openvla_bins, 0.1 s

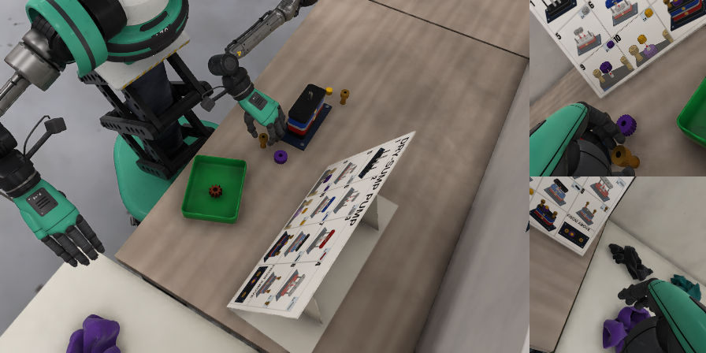R -353 103 855, -1 51 86, 74 58 -34, 96, tips 15 -12 123, 21 106 124, 4 106 125, -13 107 122, -28 104 102. L -4 -102 1174, 5 54 84, -86 -40 31, 31, tips 15 -23 124, 21 -69 125, 4 -69 125, -12 -69 122, -28 -73 109. Base. Camera 997, 1 -51 -86

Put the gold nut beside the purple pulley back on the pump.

128 128 128 128 128 128 255 128 128 128 128 128 128 128 128 128 128 128 128 128 128 128 128 128 128 128 128 128 62 128 128 128 128 129 128 128 129 128 128 129 128 128 129 128 128 128 128
